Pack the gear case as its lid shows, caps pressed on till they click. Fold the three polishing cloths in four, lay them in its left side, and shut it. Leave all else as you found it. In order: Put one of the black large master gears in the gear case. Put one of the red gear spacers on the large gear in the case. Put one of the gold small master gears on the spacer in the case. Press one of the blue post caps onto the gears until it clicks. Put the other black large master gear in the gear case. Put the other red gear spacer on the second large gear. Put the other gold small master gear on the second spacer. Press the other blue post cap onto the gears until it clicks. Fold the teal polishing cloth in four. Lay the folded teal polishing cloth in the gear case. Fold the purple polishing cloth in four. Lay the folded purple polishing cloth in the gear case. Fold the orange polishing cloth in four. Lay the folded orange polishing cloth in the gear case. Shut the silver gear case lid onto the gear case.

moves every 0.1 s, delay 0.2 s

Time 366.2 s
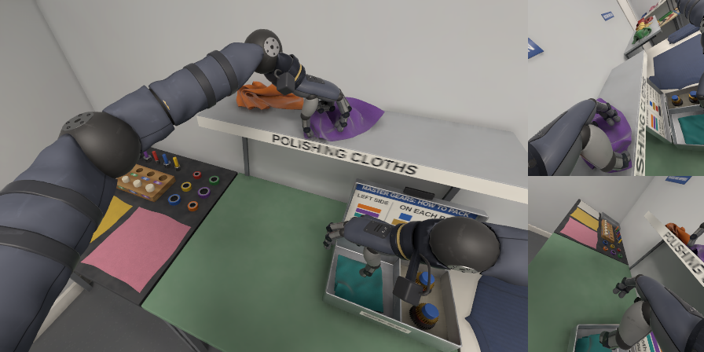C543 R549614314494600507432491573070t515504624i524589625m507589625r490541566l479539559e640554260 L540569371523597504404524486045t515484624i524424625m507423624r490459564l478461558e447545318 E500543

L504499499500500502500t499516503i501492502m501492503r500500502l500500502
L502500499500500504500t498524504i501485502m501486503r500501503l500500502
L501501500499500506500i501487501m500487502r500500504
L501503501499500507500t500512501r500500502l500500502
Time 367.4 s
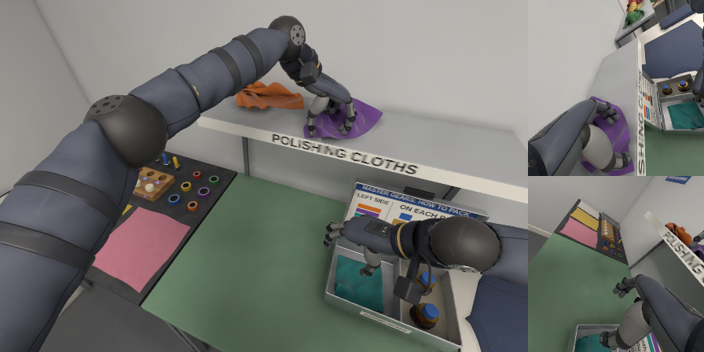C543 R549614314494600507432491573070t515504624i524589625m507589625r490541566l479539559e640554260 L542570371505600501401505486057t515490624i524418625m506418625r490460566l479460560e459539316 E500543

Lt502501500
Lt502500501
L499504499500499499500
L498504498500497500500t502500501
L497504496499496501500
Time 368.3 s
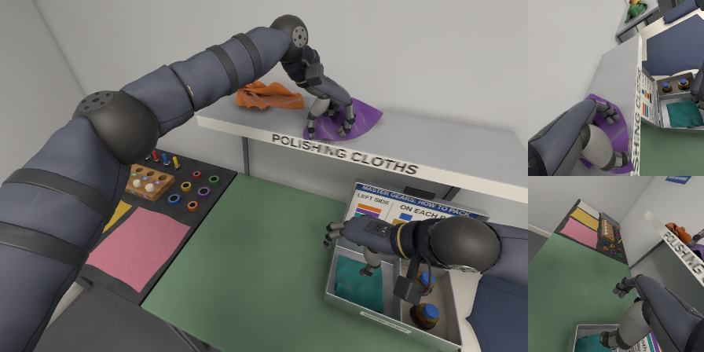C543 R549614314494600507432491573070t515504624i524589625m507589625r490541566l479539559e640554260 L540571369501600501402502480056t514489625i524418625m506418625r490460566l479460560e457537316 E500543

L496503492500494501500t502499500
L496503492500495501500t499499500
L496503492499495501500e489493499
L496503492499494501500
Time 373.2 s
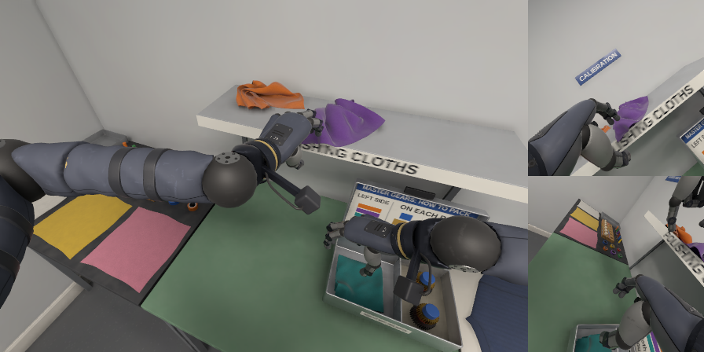C543 R549614314494600507432491573070t515504624i524589625m507589625r490541566l479539559e640553260 L526566350538571559461571441055t515488625i524418626m506418625r490460566l479460560e415552311 E500543

Re501497500 L510506519500492500500
L511507519500493500500
L510508518500494500500
L507510515500495500500
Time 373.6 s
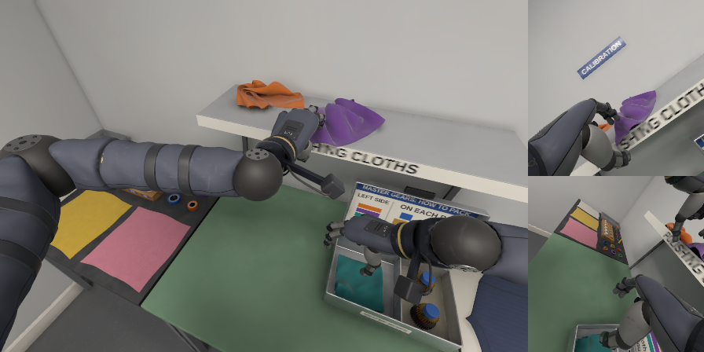C543 R549614314494600507432491573070t515504624i524589625m507589625r490541566l479539559e640554260 L529569358531571563469571436055t515488625i524418626m506418625r490460566l479460560e424553314 E500543

L505510510501496500500
L503510505
L501510502
L500509501
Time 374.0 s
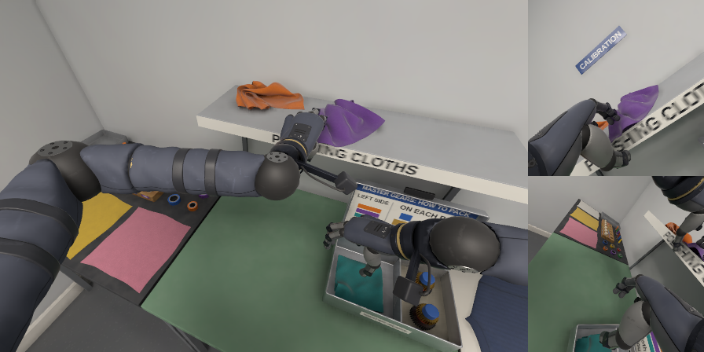C543 R549614314494600507432491573070t515504624i524589625m507589625r490541566l479539559e640553260 L532574364526571566473571434055t515488625i524418626m506418625r490460566l479460560e431556316 E500543

L500507500
L500505500
L500504499
L499503498
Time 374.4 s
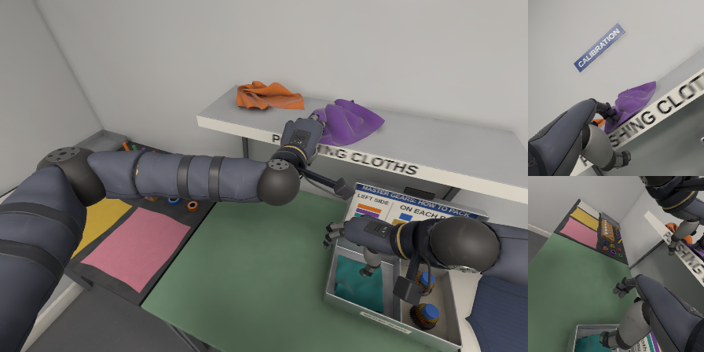C543 R549614314494600507432491573070t515504624i524589625m507589625r490541566l479539559e640553260 L532577365526571566474571435055t515488625i524418626m506418625r490460566l479460560e431559316 E500543

L498501497
L497501496m500501500
L497501494
L497501494
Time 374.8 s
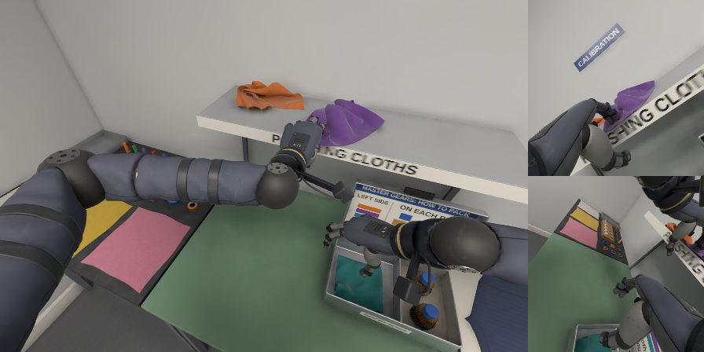C543 R549614314494600507432491573070t515504624i524589625m507589625r490541566l479539559e640553260 L532578364526570566474571435056t515488625i524417626m506417625r490460566l479460560e431560316 E500543

L498500494i500502499
L497500494m500502500e498496500
L497501494i500502499
L498500494i500502500
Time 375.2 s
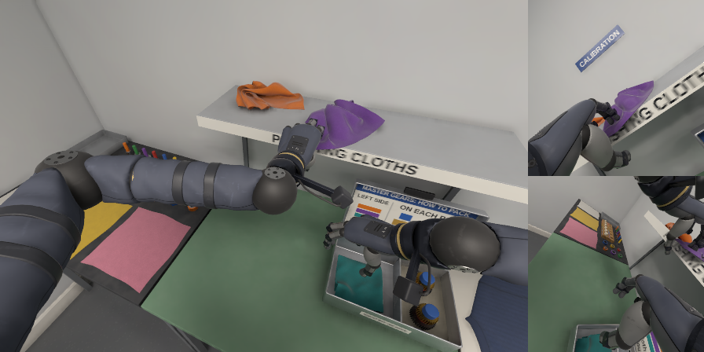C543 R549614314494600507432491573070t515504624i524589625m507589625r490541566l479539559e640553260 L531578361526570566474571435056t515488625i524417625m506417625r490460566l479460560e430560315 E500543

L498499494
L498498495m500502500
L498496496
L498496495i500500501
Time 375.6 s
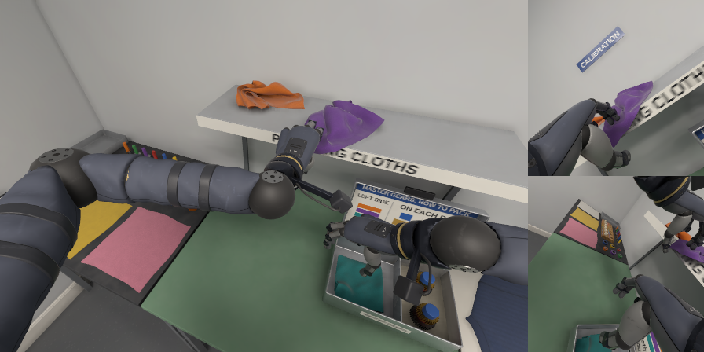C543 R549614314494600507432491573070t515504624i524589625m507589625r490541566l479539559e640553260 L530577358526571566474571435055t515488625i524419625m506418625r490460566l479460560e429559315 E500543

L497497494i500499501m500499500
L497499494i500499500
L498501495
L499501497
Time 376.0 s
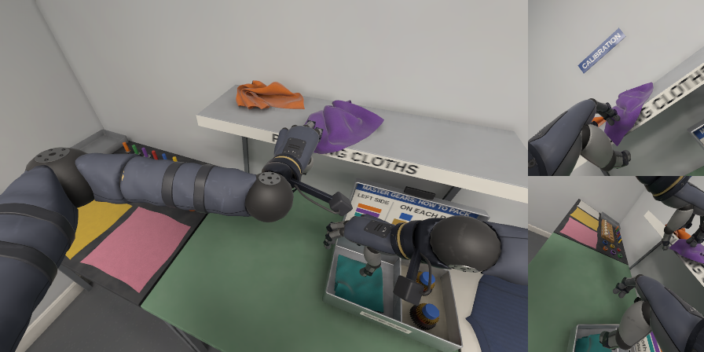C543 R549614314494600507432491573070t515504624i524589625m507589625r490541566l479539559e640553260 L529576356526571566474571435055t515489625i524419626m506419625r490460566l479460560e428558315 E500543

hold
hold
hold
L497494496497500501500t500507500i500493500m500493500
L495489492495500502500t500515500i500485500m500485500
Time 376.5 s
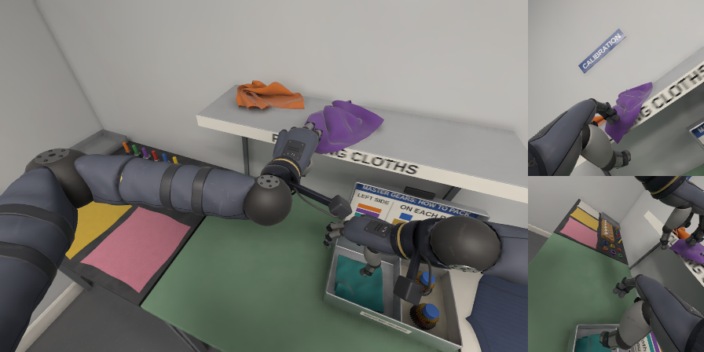C543 R549614314494600507432491573070t515504624i524589625m507589625r490541566l479539559e640553260 L528576355526571566474571435055t515489625i524418625m506418625r490460566l479460560e428559315 E500543

L495486492494500502500
L496485495494500503500e498481501
L498486500494500503500
L501487504494500503500
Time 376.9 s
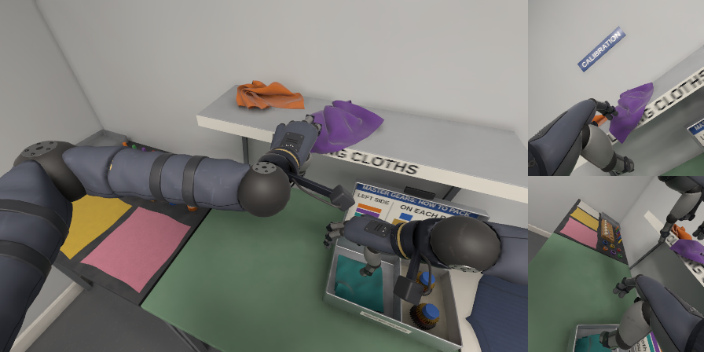C543 R549614314494600507432491573070t515504624i524589625m507589625r490541566l479539559e640553260 L527572352524576560472565429083t515502625i524404625m506404625r490460566l479460560e427555315 E500543

L505488510493500502500
L507488515494500502500
L507490519494500503500
L508494520494500503500
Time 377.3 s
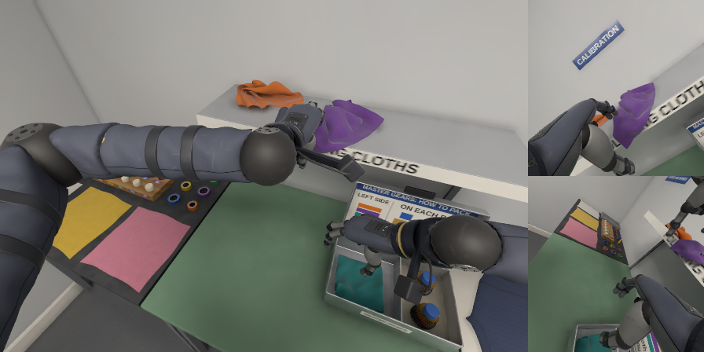C543 R549613314494600507432491573070t515504624i524589625m507589625r490541566l479539559e640553260 L527566355521582553470557423085t515504625i524403625m506403625r490460566l479460560e428548315 E500543

L508498520495500502500e511494502
L507504518497500501500e510498502
L506509514498500501500e506501501
L503513510498500501500
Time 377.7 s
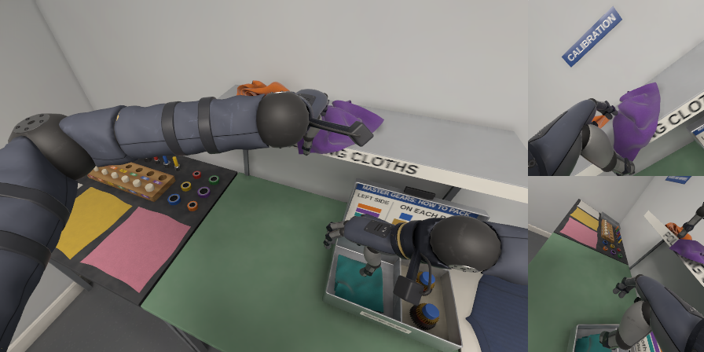C543 R549614314494600507432491573070t515504624i524589625m507589625r490541566l479539559e640553260 L531565363518587546467549419085t515504625i524403625m506403625r490460566l479460560e432545316 E500543

L502513505
L501514501
L500514499
L499512499
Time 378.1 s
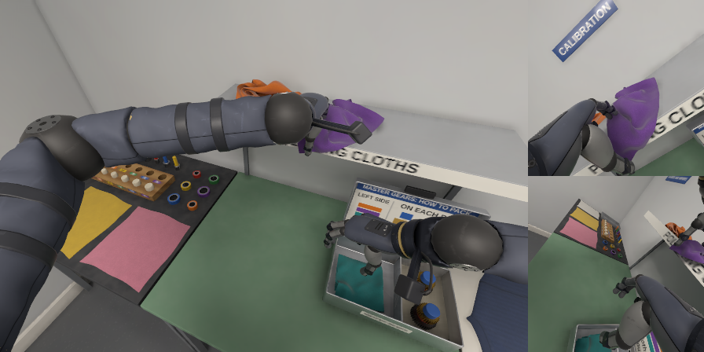C543 R549613314494600507432491573070t515504624i524589625m507589625r490541566l479539559e640553260 L532570367517588543467547418085t515504625i524403625m506403625r490460566l479460560e435546316 E500543

L499510500
L499507500
L500505500
L500505499
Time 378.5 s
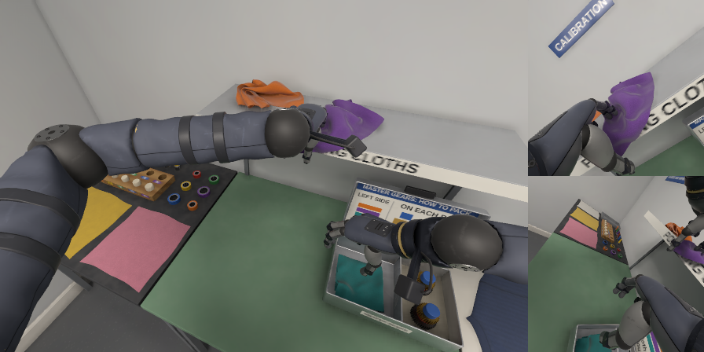C543 R549613314494600507432491573070t515504624i524589625m507589625r490541566l479539559e640553260 L532575367517588544467547418085t515504625i524403625m506403625r490460566l479460560e435549317 E500543

L499503497
L497502495
L497502493
L496501492
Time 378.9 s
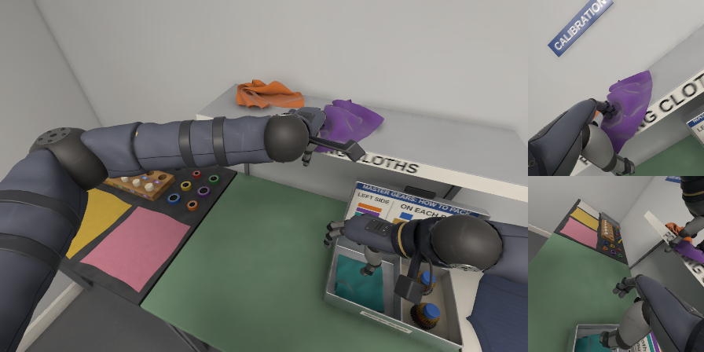C543 R549613314494600507432491573070t515504624i524589625m507589625r490541566l479539559e640553260 L532576366517588544467547418086t515504625i524402625m506402625r490460566l479460560e434551317 E500543

L496501491i500502501m500502500
L496501490e495497500
L495501489i500503501
L495501489m500503501
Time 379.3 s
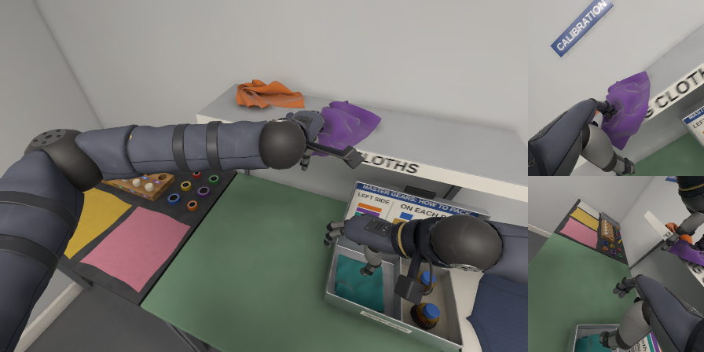C543 R549613314494600507432491573070t515504624i524589625m507589625r490541566l479539559e640553260 L530576362517588544467547418087t515504625i524401625m506402625r490460566l479460560e433551316 E500543

L496501490
L496501491i500504500
L496501492m500503500
L497500492
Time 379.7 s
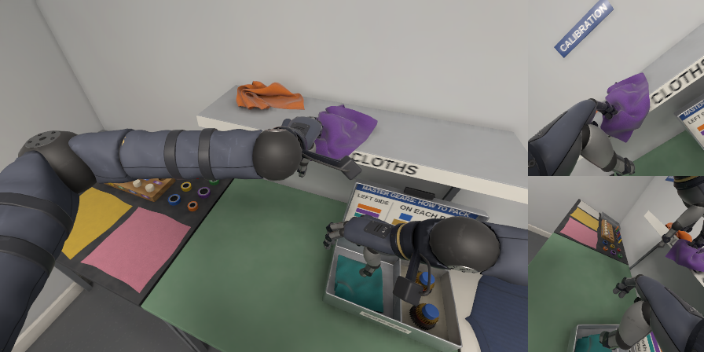C543 R549614314494600507432491573070t515504624i524589625m507589625r490541566l479539559e640553260 L529577358518588544467548418086t515504625i524402626m506402626r490460566l479460560e431552316 E500543

L497498492
L497496492
L496494491
L496493491i500498500m500499500
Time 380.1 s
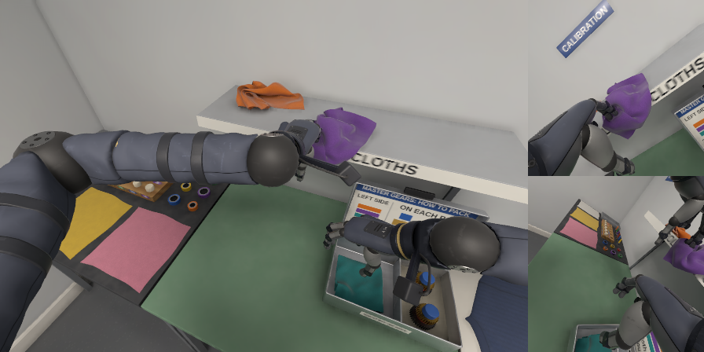C543 R549614314494600507432491573070t515504624i524589625m507589625r490541566l479539559e640553260 L527577354517588544467547418084t515504625i524404625m506404625r490460566l479460560e429552316 E500543

L497495494m500498500
hold
hold
hold
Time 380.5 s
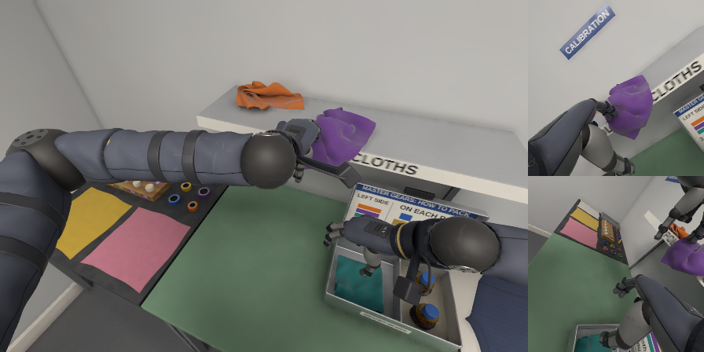C543 R549614314494600507432491573070t515504624i524589625m507589625r490541566l479539559e640553260 L526575351517588544467547418085t515504625i524404625m506404626r490460566l479460560e428550315 E500543

L497501498498501497500t500499500i500502500m500501500
L493501496496502494500t500490500i500510500m500510500e485504496
L489502496494502492500t500489500i500512500m500512500e479506494
L487502496493503491500t499489500i500511500m500511500
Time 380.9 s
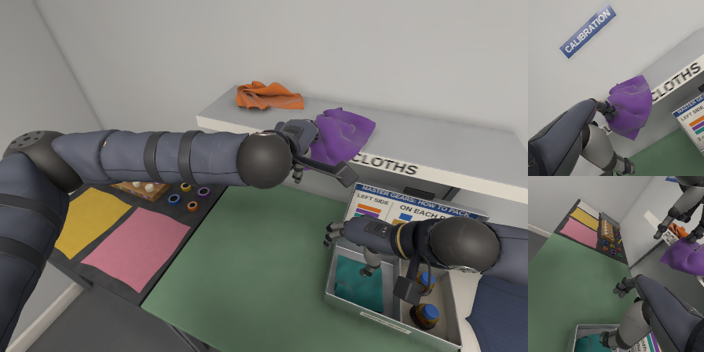C543 R549614314494600507432491573070t515504624i524589625m507589625r490541566l479539559e640553260 L525575350520589542467546417083t515503625i524405625m506404626r490460566l479460560e426551315 E500543

L487503495492504489500t499490500i500511500m500512500
L486504495491504488500t500490500i500505500m500505500
L485505496490504487500t500498500i500505500m500505500
L485505498490505486500t500498500
